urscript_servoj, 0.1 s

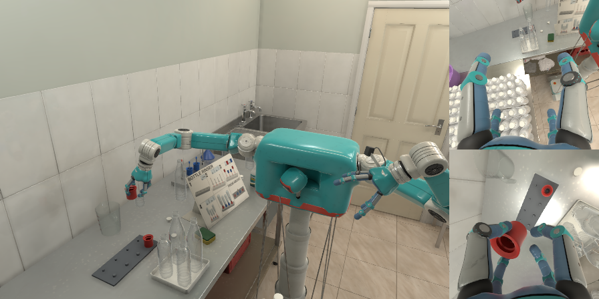R joints 44 86 -30 88 72 -96 -60, 457 -608 348, 14 -30 -94, 36 90 -24, 44, tips 0 -35 123, 23 0 120, 0 22 120, -37 0 123. L joints 73 62 -21 88 -60 96 -92, 460 227 576, 7 -74 -67, -85 -39 34, 126, tips 0 73 123, 73 0 123, 0 -73 123, -73 0 123. Torso joints 609. Base. Camera 1326 257 1041, -82 -42 -39, -46 89 1
servoj([0.7652, 1.4958, -0.5288, 1.5273, 1.2495, -1.6816, -1.0513]) # right
rq_move(167) # right
set_thumb([0.000, -0.035, 0.123]) # right
set_index([0.023, 0.000, 0.120]) # right
set_middle([0.000, 0.022, 0.120]) # right
set_ring([-0.037, 0.000, 0.123]) # right
servoj([1.2791, 1.0865, -0.3649, 1.5314, -1.0412, 1.6677, -1.6119]) # left
rq_move(0) # left
set_thumb([0.000, 0.073, 0.123]) # left
set_index([0.073, 0.000, 0.123]) # left
set_middle([0.000, -0.073, 0.123]) # left
set_ring([-0.073, 0.000, 0.123]) # left
set_torso([0.609])
set_base([0.000, 0.000, 0.0000])

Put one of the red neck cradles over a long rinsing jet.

servoj([0.7540, 1.5087, -0.5220, 1.5418, 1.2584, -1.6773, -1.0451]) # right
rq_move(165) # right
set_thumb([0.000, -0.031, 0.122]) # right
set_index([0.029, 0.000, 0.122]) # right
set_middle([0.000, 0.028, 0.122]) # right
set_ring([-0.028, 0.000, 0.121]) # right
servoj([1.2753, 1.0936, -0.3587, 1.5462, -1.0361, 1.6647, -1.6038]) # left
set_base([-0.022, 0.000, -0.0009])
